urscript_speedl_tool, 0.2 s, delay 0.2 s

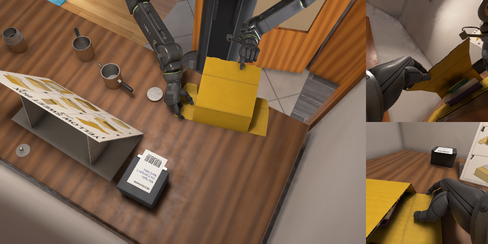R 37 967 491, 54 80 -26, -45 1 -90, 33, tips 18 9 104, 14 73 105, 5 37 61, -8 34 55, -18 33 49. L 225 886 612, -22 36 -91, 9 93 34, 0, tips 15 -49 102, 13 -59 105, 5 -40 53, -9 -36 47, -18 -35 43. Base. Camera 1758, 2 91 42, 100 -3 0

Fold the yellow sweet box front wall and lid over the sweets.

speedl(in_tool([0.000, 0.000, 0.000, 0.00, 0.00, 0.00]), a=5) # right
rq_move(142) # right
set_thumb([0.000, 0.000, 0.000]) # right
set_index([0.000, 0.000, 0.000]) # right
set_middle([0.000, 0.000, 0.000]) # right
set_ring([0.000, 0.000, 0.000]) # right
set_little([0.000, 0.000, 0.000]) # right
speedl(in_tool([-0.005, -0.031, 0.052, 0.00, 0.00, 0.00]), a=5) # left
rq_move(255) # left
set_thumb([0.000, 0.000, 0.000]) # left
set_index([0.000, 0.000, 0.000]) # left
set_middle([0.000, 0.000, 0.000]) # left
set_ring([0.000, 0.000, 0.000]) # left
set_little([0.000, 0.000, 0.000]) # left
set_base([0.000, 0.000, 0.00])
